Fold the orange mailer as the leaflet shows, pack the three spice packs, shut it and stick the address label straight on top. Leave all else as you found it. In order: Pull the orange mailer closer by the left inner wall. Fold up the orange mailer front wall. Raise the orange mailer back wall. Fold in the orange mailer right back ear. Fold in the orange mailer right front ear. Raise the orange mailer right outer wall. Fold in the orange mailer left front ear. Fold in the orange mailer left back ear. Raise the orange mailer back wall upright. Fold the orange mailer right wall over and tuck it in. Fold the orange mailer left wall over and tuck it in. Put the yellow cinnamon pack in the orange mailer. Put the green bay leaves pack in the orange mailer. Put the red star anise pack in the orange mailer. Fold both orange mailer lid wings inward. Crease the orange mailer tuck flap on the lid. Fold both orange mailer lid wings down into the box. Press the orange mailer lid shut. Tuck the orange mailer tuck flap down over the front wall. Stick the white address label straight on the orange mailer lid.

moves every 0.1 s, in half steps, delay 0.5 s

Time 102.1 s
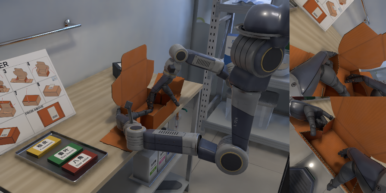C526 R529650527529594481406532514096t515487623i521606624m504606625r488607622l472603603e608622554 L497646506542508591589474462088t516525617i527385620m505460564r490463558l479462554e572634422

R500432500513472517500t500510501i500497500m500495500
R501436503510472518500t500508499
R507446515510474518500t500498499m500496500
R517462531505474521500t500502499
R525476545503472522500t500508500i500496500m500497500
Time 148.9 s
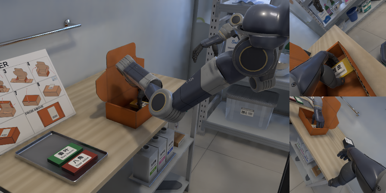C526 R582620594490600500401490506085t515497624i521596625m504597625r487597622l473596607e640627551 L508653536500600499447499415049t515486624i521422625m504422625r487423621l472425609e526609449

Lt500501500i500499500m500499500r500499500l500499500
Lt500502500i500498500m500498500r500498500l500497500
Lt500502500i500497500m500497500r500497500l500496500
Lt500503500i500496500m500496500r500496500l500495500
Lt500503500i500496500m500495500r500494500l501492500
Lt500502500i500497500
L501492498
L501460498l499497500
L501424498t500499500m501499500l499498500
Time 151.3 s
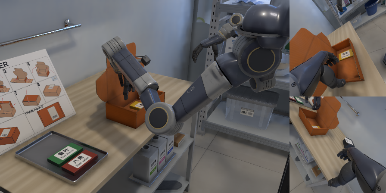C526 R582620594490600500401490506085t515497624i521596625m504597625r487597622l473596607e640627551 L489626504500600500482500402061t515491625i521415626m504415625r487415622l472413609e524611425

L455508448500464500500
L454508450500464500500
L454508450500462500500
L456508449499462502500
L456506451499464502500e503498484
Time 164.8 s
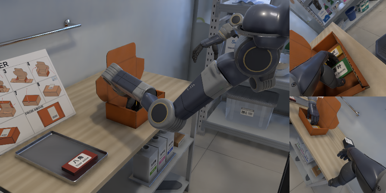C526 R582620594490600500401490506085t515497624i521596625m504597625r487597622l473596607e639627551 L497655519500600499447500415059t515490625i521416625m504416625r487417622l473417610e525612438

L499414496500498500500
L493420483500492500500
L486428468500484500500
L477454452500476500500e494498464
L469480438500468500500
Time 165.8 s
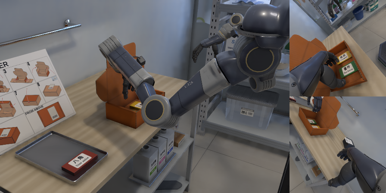C526 R582620594490600500401490506085t515497624i521596625m504597625r487597622l473596607e639627551 L491627509500600500464500407061t515492625i521415625m504415625r487415622l473413610e521608431

L471500437498466499500
L471504439500466500500
L471504439500464500500e521512471
L472506440499464502500
L474508440499466502500
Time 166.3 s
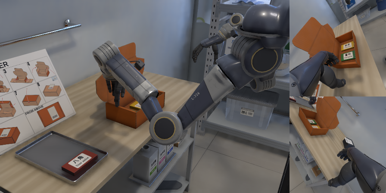C526 R582620594490600500401490506085t515497624i521596625m504597625r487597622l473596607e640627551 L482625490500600500497500400061t515492625i521415625m504415625r487415622l473413610e526613420

L474506440500466500500
L474506440500466500500
L474508440498464499500
L474508440498464499500
L474506442500466500500
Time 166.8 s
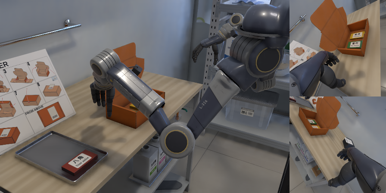C526 R582620594490600500401490506085t515497624i521596625m504597625r487597622l473596607e639627551 L474627475500600500528500404061t515492625i521415625m504415625r487415622l473413610e532616414

L474506442500466500500
L472506440499464502500
L474508440499466502500
L474508440500466500500
L477506445500468500500e506500489
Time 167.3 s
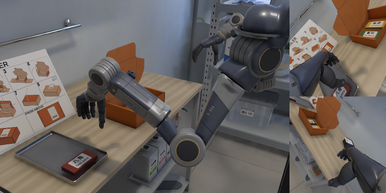C526 R582620594490600500401490506085t515497624i521596625m504597625r487597622l473596607e639627551 L467629459501600500558500419061t515492625i521415625m504415625r487415622l473413610e537620411

L486502468499480502500
hold
hold
L502500501
L503506499
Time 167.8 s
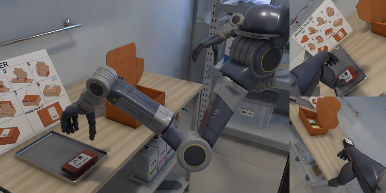C526 R582620594490600500401490506085t515497624i521596625m504597625r487597622l473596607e639627551 L459631443500600500582500443061t515492625i521415625m504415625r487415622l473413610e541621409

L501536498500498500500
L499568497500496500500
L500576500
L503568499500498500500
L503558499
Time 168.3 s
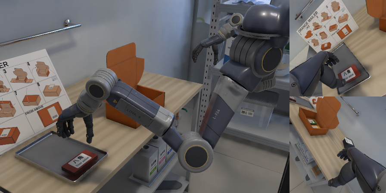C526 R582620594490600500401490506085t515497624i521596625m504597625r487597622l473596607e639627551 L457632440500600500585500447061t515492625i521415625m504415625r487415622l473413610e542622408

L503546499
L502526501
hold
hold
L501498498
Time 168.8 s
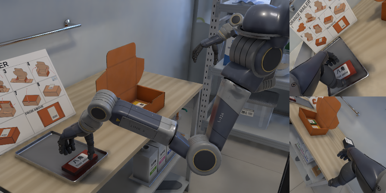C526 R582620594490600500401490506085t515497624i521596625m504597625r487597622l473596607e639627551 L457651440500600500586500450061t515492625i521415625m504415625r487415622l473413610e549626411

Lt500496500i500505500m500504500r500504500l500502499
Lt500495500i500506500m500505500r500505500l500503499
Lt500495500i500505500m500505500r500505500l499503499
Lt500496500i500505500m500505500r500505500l499505500
Lt500501500i500501500m500502500r500505500l500506500
Lt500492500i500503500r500501500l500505500
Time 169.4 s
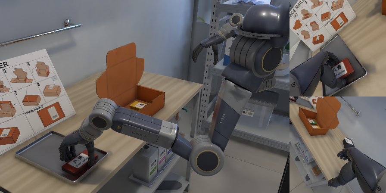C526 R582620594490600500401490506085t515497624i521596625m504597625r487597622l473596607e639627551 L457654440500600500586500450061t515491625i521415625m504415625r487415622l473413610e550627412

Lt500483498i500506499m500502499r500501500l500503500
Lt501476496i500510499m500504499r500502500
hold
Lt500478496i499514498m500508499l500503500
L503492499r501504499
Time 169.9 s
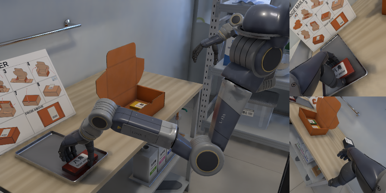C526 R582620594490600500401490506085t515497624i521596625m504597625r487597622l473596607e639627551 L457654440500600500586500450052t516489625i521422625m504421625r487422622l473422609e550627412

L503462499
L500428500i500514498
L502414501e464478481
L503414503500502500500
L509422516500512500500
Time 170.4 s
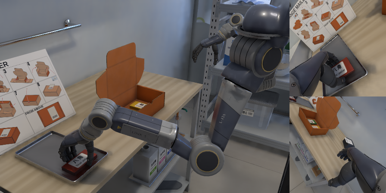C526 R582620594490600500401490506085t515497624i521596625m504597625r487597622l473596607e639627551 L457654440500600500586500450049t516485624i521421625m504421625r487421622l473425609e550627412

L518434534500522500500
L524458547500528500500
L528482554501532498500
L529494557501536498500
L529496557500536500500
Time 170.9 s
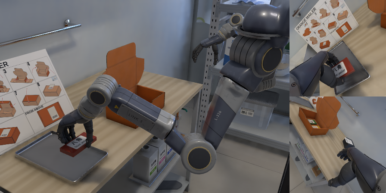C526 R582620594490600500401490506085t515497624i521596625m504597625r487597622l473596607e639627551 L458633442500600500584500446049t516486624i521422625m504421626r488421622l473426609e542622408

L529496557500534500500
L529496557500534500500
L529496557500536500500
L530494555502536501500e481488506
L530494555503534499500t498478496r500503500
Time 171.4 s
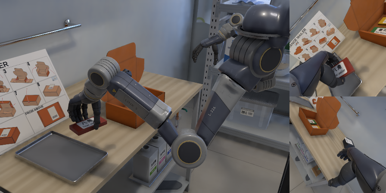C526 R582620594490600500401490506085t515497624i521596625m504597625r487597622l473596607e639627551 L465627456500600500564500423049t516486624i521422625m504421626r488421622l473426609e537619410

L530494555501534498500
L529496557500536500500
L528496559500534500500
L531496562500534500500
L537498564502536501500
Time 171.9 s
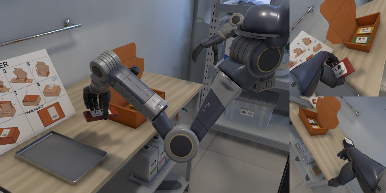C526 R582620594490600500401490506085t515497624i521596625m504597625r487597622l473596607e639627551 L472626471500600500538500407049t516486624i521422625m504421626r488421622l473426609e534618412

L539502569502534501500
L542504574500534500500
L544504579500534500500
L546506582502534501500t501478496i500513498
L547506584502536501500e480476550
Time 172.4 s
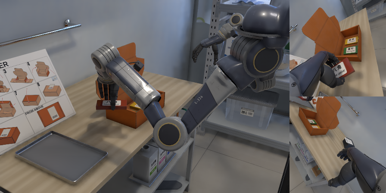C526 R582620594490600500401490506085t515497624i521596625m504597625r487597622l473596607e639627552 L481625489500600500501500400049t515486624i521422625m504421626r487421622l473426609e527613419

L547506584500536500500e481472555
L547506584500534500500e485472562
L545506577503532499500e491474562
L528502546503520499500
L510500514
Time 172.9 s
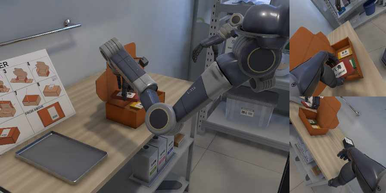C526 R582620594490600500401490506085t515497624i521596625m504597625r487597622l473596607e639627551 L494627512500600500467499406049t515486624i521422625m504421626r487421622l473426609e522608432

hold
hold
hold
hold
L501538496
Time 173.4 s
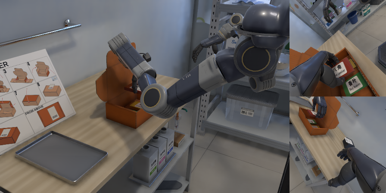C526 R582620595490600500401490506085t515497624i521596625m504597625r487597622l473596607e639627551 L503629528500600500447500415049t515486624i521422625m504421626r487421622l473426609e519603444

L501574496
L501582496
L501570498
L501556498
L503542499
